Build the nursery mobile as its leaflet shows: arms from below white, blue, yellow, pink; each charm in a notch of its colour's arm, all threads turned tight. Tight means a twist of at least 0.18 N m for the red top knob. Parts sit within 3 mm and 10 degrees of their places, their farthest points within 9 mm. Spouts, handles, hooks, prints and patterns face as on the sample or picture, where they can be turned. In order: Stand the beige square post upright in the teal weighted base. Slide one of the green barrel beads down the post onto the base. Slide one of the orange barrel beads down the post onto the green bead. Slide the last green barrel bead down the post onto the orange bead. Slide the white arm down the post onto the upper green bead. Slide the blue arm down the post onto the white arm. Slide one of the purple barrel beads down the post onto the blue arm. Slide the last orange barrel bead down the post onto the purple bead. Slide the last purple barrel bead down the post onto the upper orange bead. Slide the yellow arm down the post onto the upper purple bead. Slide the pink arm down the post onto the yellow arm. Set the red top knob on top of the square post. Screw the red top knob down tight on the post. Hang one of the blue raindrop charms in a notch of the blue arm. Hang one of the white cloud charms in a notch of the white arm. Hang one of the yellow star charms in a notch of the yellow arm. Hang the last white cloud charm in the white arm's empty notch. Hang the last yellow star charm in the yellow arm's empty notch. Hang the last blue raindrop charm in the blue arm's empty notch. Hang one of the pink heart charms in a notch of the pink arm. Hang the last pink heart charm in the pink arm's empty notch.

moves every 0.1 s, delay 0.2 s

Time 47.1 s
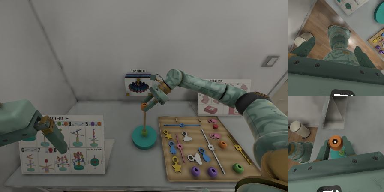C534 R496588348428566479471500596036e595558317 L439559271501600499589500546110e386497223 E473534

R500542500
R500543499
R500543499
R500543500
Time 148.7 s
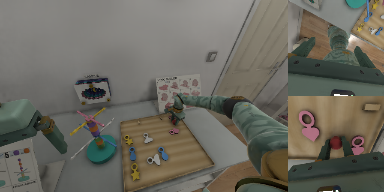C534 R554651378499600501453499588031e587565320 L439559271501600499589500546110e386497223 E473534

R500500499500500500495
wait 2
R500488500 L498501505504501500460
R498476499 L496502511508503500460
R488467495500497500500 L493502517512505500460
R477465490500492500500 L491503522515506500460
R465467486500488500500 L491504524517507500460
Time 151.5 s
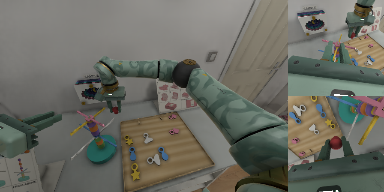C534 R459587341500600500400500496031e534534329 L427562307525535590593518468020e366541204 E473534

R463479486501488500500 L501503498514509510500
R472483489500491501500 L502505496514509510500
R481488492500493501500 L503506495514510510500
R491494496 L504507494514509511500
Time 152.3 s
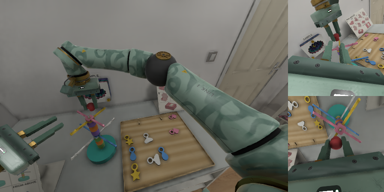C534 R439575333499600501404499473031e510526317 L429567303546507588568562460020e367558194 E473534

L502509493512507512500
L502506495507505508500
hold
hold
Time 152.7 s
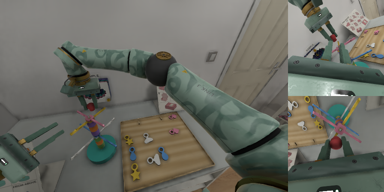C534 R439575333499600500404499473031e510526317 L430570301554502584553577464020e369565191 E473534

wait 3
R500499500 L501499500
L502498500
hold
hold
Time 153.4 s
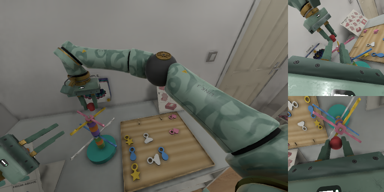C534 R439575333499600500404499473031e510526317 L430571301555502583552577464020e369566191 E473534

hold
L501504497505503505500
L502508495510506511500
L502510494511508514500
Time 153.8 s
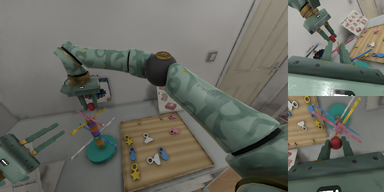C534 R439575333499600501404499473031e510526317 L430571300556501583549580465020e369567190 E473534

L502510495511508515500
L502510496511508515500
L502510496511508515500
L502510496510507515500
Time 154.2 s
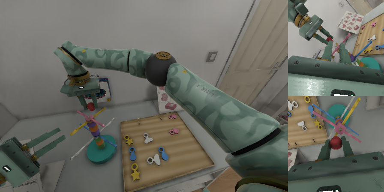C534 R439575333499600500404499473031e510526317 L431575299565501576530591473020e371572189 E473534

L502510497510507515500e503508503
L502510498510507515500
L501511498509507516500
L501511498509507517500
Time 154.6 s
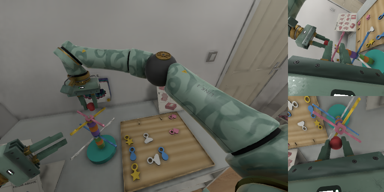C534 R439575333499600501404499473031e510526317 L432579297572505569507599486020e372576190 E473534

L500511499509507517500
L500510500508507516500
L499511501508506516500
L499511502508506517500
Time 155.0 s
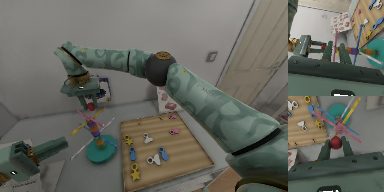C534 R439575333499600501404499473031e510526317 L432585297578515561480598502020e372576193 E473534

L499511502507506518500
L499511502507506518500
L498511502507506518500
L497511503506506518500
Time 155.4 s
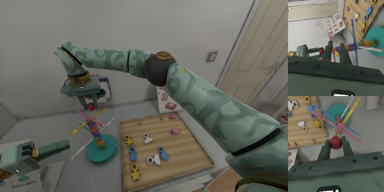C534 R439575333499600501404499473031e510526317 L431589298578526557459590514020e371575196 E473534

L497511503506505518500
L498511503506505518500
L498512503506505518500
L497512503505505519500
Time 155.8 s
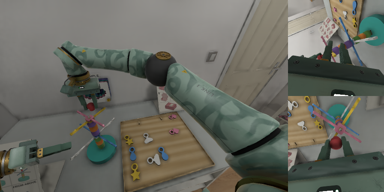C534 R439575333499600501404499473031e510526317 L429594299574541554439575527020e370572200 E473534

L497511503504505519500
L497510503504504519500
L496511503504504519500
L495511503504504519500
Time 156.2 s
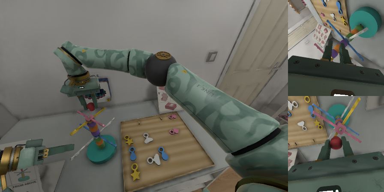C534 R439575333499600501404499473031e510526317 L428599300565556552424554537020e370570203 E473534

L495511503504504519500
L496511503503503519500
L496510504502503519500
L496509504502503518500
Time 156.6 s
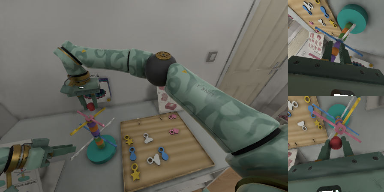C534 R439575333499600501404499473031e510526317 L425605302548570553414525545020e369566208 E473534

L496508503502502516500
L497506502502501513500
L497504501501501509500
hold
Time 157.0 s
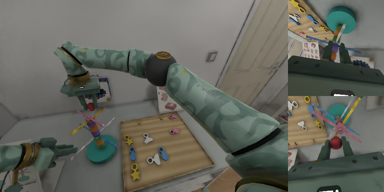C534 R439575333499600501404499473031e510526317 L423609304533578554412504548020e369565212 E473534

L500501500
hold
hold
R496500492
R492502486
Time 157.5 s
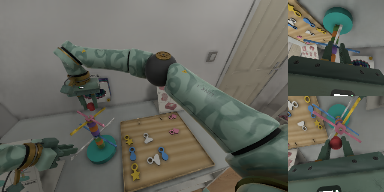C534 R439575333499600500404499473031e510526317 L423609304530579554413501549020e370565213 E473534

R491505486
R494508490
R497509494 L501499500500500501500
R499508498
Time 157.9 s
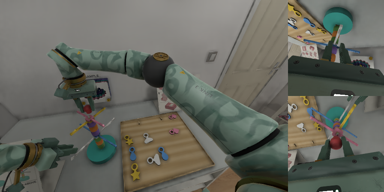C534 R436576329499600501404500473031e508527316 L423609304530579554413501549020e370565213 E473534

R500507500
R501507500
R501507500
R500505500
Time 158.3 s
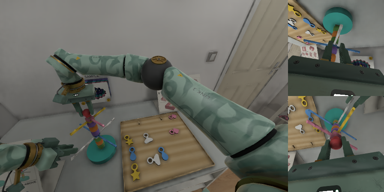C534 R435580328499600500404499473031e507529316 L423609304530579553413500549020e370565213 E473534

R500502500
hold
hold
R500502500499523499500e499508500 L500500500
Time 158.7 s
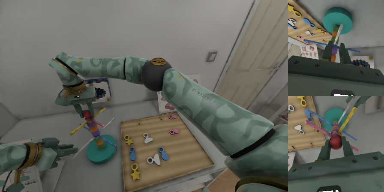C534 R435582328499600501404499473031e507530316 L423609304530579554413500549020e369565214 E473534

R500502500499546499500
R500502499500556500500
R501502499500557500500
R501502500500558500500
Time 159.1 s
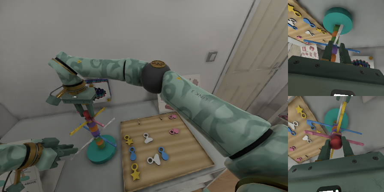C534 R435582328500600500401500514031e507532316 L423609304530579553413500549020e370565214 E473534

R501502500500558500500
R500502500500558499500
R501502500500557499500e497508500
R501502500500557499500
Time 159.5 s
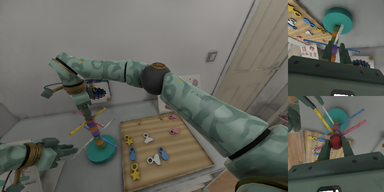C534 R435582328499600500453500588031e507534317 L423609304530579554413500549020e369565214 E473534

R501502500500558500500
R501502499500558500500
R500502499500558500500e499510501
R500502500500558499500
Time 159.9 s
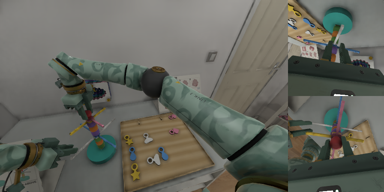C534 R435582328499600500534500594031e507537317 L423609304530579554413500549020e370565214 E473534

R500501500500558499500
R501501500500558500500
R501501499500557500500
R501501500500557500500
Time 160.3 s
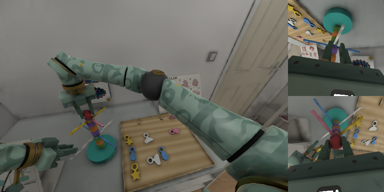C534 R435582328500600500588500548031e507539317 L423609304530579553413500549020e370564213 E473534

R500501500500558500500e498503499
R500501500500558500500
R501501499500558500500e501499501
R501501499500557500500
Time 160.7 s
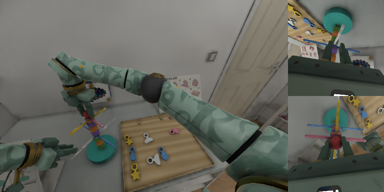C534 R435582328499600500594501467031e506541317 L423609304530579554413500549020e370565214 E473534

R500501500500557500500e500500500
R500501500500557499500
R501501500500557500500e499500500
R501501500500557500500
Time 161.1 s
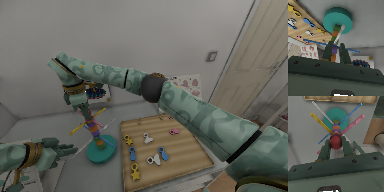C534 R435582328499600500539501408031e506541317 L423609304530579554413500549020e370565213 E473534

R501501500500553500500
R500501500500534500500
R500501500500513500500
hold
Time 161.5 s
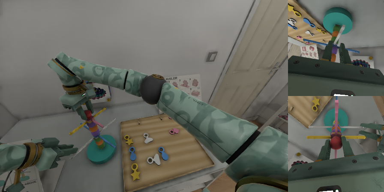C534 R435582328500600500461500408031e506542317 L423609304530579553413500549020e370565214 E473534

hold
R500501499500500500510
hold
hold
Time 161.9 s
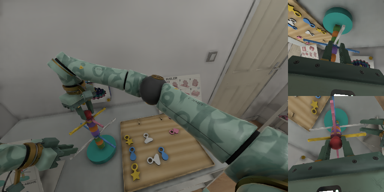C534 R435582328500600500458500409039e506543317 L423609304530579554413500549020e370565214 E473534

R501499500
R501499500500496500500
R500499500500477500500
R500499500500456500500
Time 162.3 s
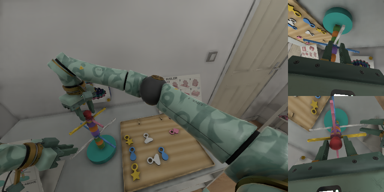C534 R435583328500600500460500408041e506543317 L423609304530579554413500549020e370565214 E473534

R501499500500445500500
R501499499500443500500
R500500499500443500500
R500500500500443500500
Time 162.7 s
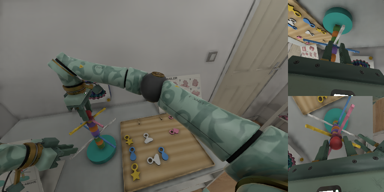C534 R435583328500600500521500402041e506540317 L423609304530579554413500549020e370565214 E473534

R501499500499443500500
R501499500500443500500e501496500
R500500500500443500500
R500499499500443500500
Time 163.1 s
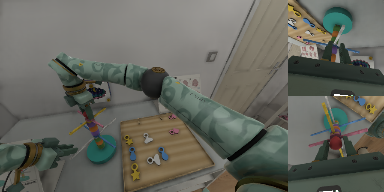C534 R435583328500600500586500450041e507537317 L423609304530579553413500549020e370565213 E473534

R500499499500443500500
R501499500500443500500
R501500500499443500500
R501499500499443500500
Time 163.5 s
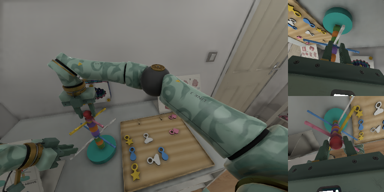C534 R435583328500600500592500540041e507534317 L423609304530579553413500549020e370565214 E473534

R500499499500443501500
R500499499500443501500
R500500500500443500500e499498499
R500500500500443500500
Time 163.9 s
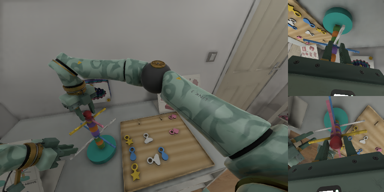C534 R435583328500600500541500591041e507532316 L423609304530579553413500549020e370565214 E473534

R500500500500443500500
R501499500500443500500
R501499499499443500500
R501499499499443500500
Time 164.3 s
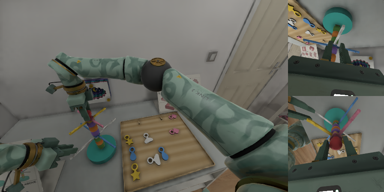C534 R435582328500600500460500592041e507530316 L423609304530579553413500549020e370565213 E473534

R500499500500443500500
R500499500500447500500
R500500499500466500500
R501500499500487500500
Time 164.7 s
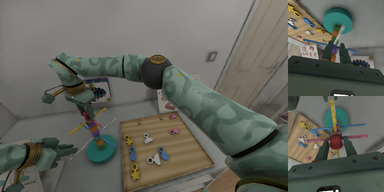C534 R435582328500600500403500524041e507527315 L423609304530579553413500549020e370565213 E473534

hold
R500499500500500500486
hold
hold
